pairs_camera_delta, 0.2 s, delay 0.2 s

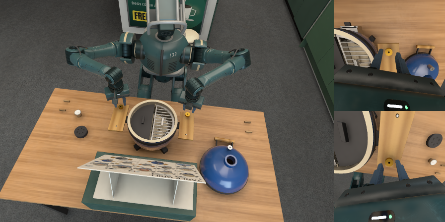R -242 -37 1080, -6 56 83, -95 21 -21, 35. L 113 -10 1065, -1 44 90, 94 31 -14, 35. Base. Camera 1879, 5 -55 -83

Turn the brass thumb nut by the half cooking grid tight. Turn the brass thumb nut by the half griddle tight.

R: position x=+0 y=+0 z=+0 | L: position x=-1 y=+2 z=+0 rotation rx=-1.1 ry=-18.8 rz=-27.3 | base forward=+0 left=+0 turn_left=+0.0
